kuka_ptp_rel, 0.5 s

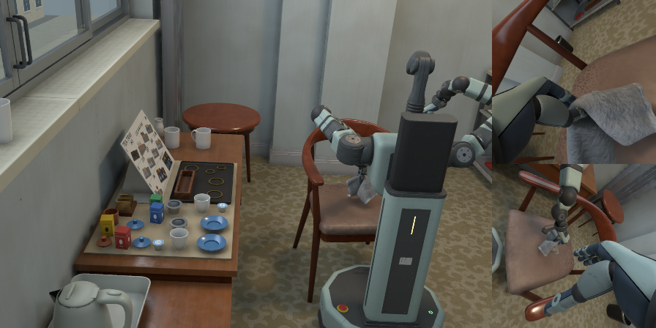R joints 158 53 73 127 67 -42 -51, 334 -160 924, -11 -13 -98, 64 75 -18, 81, tips 13 -10 103, 18 89 104, 3 90 105, -11 90 102. L joints 102 21 51 108 29 31 -44, 496 37 585, 5 0 -100, -87 49 -4, 0, tips 16 -34 104, 19 -45 106, 3 -41 106, -10 -37 102. Torso joints 481. Base. Camera -1752 633 1678, 91 -1 -42, 1 -100 4

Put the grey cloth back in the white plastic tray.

L: PTP_REL {A1 9.53, A2 5.19, A3 -2.66, A4 15.26, A5 13.58, A6 -7.03, A7 9.99}
